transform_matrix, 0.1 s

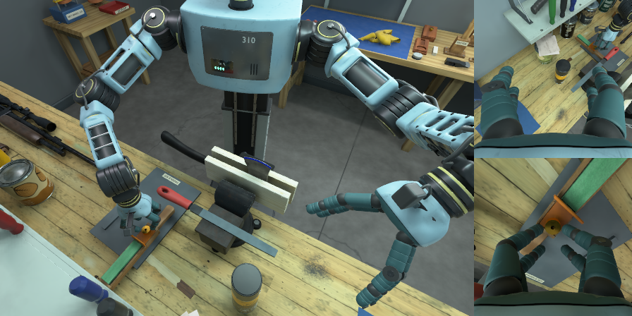R 520 -191 66, 0 0 -100, 36 -93 0, 26, tips 19 -21 131, 19 21 131, -19 21 131, -19 -21 131. L 623 264 388, 36 -65 -67, -87 -49 0, 112, tips 19 66 131, 19 -66 131, -19 -66 131, -19 66 131. Base. Camera 782 142 753, -62 -13 -77, -20 98 0
right matrix: 0.933 0.360 0.002 0.520 0.360 -0.933 0.001 -0.191 0.002 0.000 -1.000 0.066; gripper: 0.026; thumb: 0.019 -0.021 0.131; index: 0.019 0.021 0.131; middle: -0.019 0.021 0.131; ring: -0.019 -0.021 0.131
left matrix: 0.332 -0.870 0.364 0.623 -0.581 -0.493 -0.648 0.264 0.743 0.003 -0.669 0.388; gripper: 0.112; thumb: 0.019 0.066 0.131; index: 0.019 -0.066 0.131; middle: -0.019 -0.066 0.131; ring: -0.019 0.066 0.131
base: 0.000 0.000 0.000

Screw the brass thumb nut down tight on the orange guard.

right matrix: 0.529 0.849 0.000 0.528 0.849 -0.529 0.001 -0.200 0.001 -0.001 -1.000 0.065; index: 0.019 0.020 0.131
left matrix: 0.331 -0.870 0.365 0.623 -0.581 -0.493 -0.648 0.264 0.744 0.003 -0.669 0.388
